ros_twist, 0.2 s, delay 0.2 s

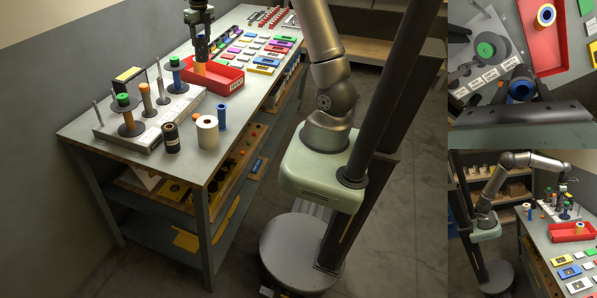R 584 -163 1112, 0 0 -100, -42 -91 0, 54. Base. Camera 21 812 1546, 32 -67 -67, -91 -42 -1

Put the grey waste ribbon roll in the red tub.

twist: {linear: {x: -0.093, y: -0.151, z: -0.153}, angular: {x: 0.00, y: 0.00, z: 0.00}}
gripper: {position: 0.049}
cmd_vel: {linear: {x: 0.000, y: 0.000}, angular: {z: 0.00}}
